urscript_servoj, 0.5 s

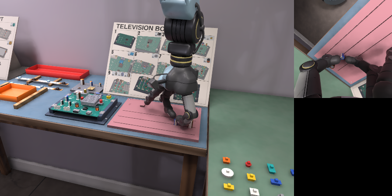R joints 52 48 17 102 -24 34 -60, 577 -426 21, 0 0 -100, 77 64 0, 11, tips 0 -19 158, 30 124 157, 0 16 160, -30 122 159. Torso joints 527. Camera -27 -426 379, 89 14 -43, 16 -99 2
servoj([0.9151, 0.8403, 0.3035, 1.7793, -0.4156, 0.5865, -1.0465])
rq_move(236)
set_thumb([0.000, -0.019, 0.158])
set_index([0.030, 0.124, 0.157])
set_middle([0.000, 0.016, 0.160])
set_ring([-0.030, 0.122, 0.159])
set_torso([0.527])

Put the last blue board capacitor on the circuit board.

servoj([0.9152, 0.8407, 0.3028, 1.7800, -0.4161, 0.5848, -1.0465])
rq_move(255)
set_thumb([0.000, -0.014, 0.158])
set_middle([0.000, 0.009, 0.160])
set_ring([-0.030, 0.125, 0.157])
